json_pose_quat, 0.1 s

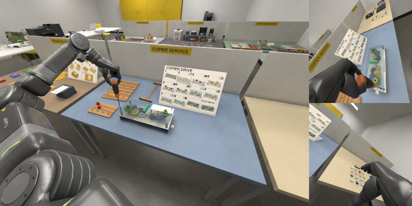R 406 -411 223, 42 2 -91, 91 5 42, 96, tips 15 -12 123, 21 106 124, 4 106 125, -13 107 122, -28 104 102. L 381 556 293, 0 0 -100, -80 60 0, 12, tips 15 -26 124, 16 -61 125, 7 -45 62, -11 -43 56, -22 -42 51. Base. Head 37 38. Camera 78 53 598, 61 47 -64, 60 -80 -2
{"right": {"position": [0.406, -0.411, 0.223], "rotation": [0.149, 0.673, 0.707, 0.156], "gripper": 0.096, "thumb": [0.015, -0.012, 0.123], "index": [0.021, 0.106, 0.124], "middle": [0.004, 0.106, 0.125], "ring": [-0.013, 0.107, 0.122], "little": [-0.028, 0.104, 0.102]}, "left": {"position": [0.381, 0.556, 0.293], "rotation": [0.000, -0.446, 0.895, 0.001], "gripper": 0.012, "thumb": [0.015, -0.026, 0.124], "index": [0.016, -0.061, 0.125], "middle": [0.007, -0.045, 0.062], "ring": [-0.011, -0.043, 0.056], "little": [-0.022, -0.042, 0.051]}, "base": [0.000, 0.000, 0.000], "head": [0.645, 0.662]}

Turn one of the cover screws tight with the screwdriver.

{"right": {"position": [0.405, -0.411, 0.223]}, "left": {"position": [0.381, 0.558, 0.294], "rotation": [0.000, -0.528, 0.849, 0.001], "gripper": 0.000, "thumb": [0.016, -0.034, 0.122], "index": [0.017, -0.052, 0.122], "ring": [-0.011, -0.043, 0.055]}}
